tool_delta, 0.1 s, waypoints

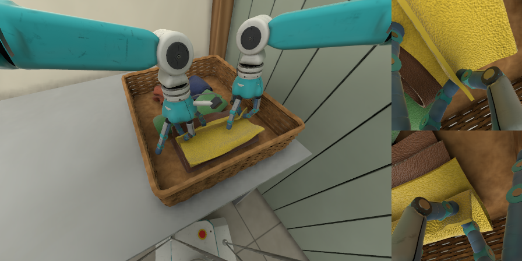R 152 320 320, 9 98 -17, 71 -18 -68, 0, tips 0 -6 119, 83 0 119, 0 7 120, -75 0 122. L -33 321 235, 7 98 -16, 65 -17 -74, 0, tips 0 8 121, 75 0 122, 0 -4 119, -83 0 119. Base. Head -9 51. Camera 390, 0 78 62, 100 0 0

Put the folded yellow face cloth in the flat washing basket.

R501498501500500500501t500516489i503500498m500474478r499500500 L500498502t500483487i501500500m500524480r497500498 B500500500
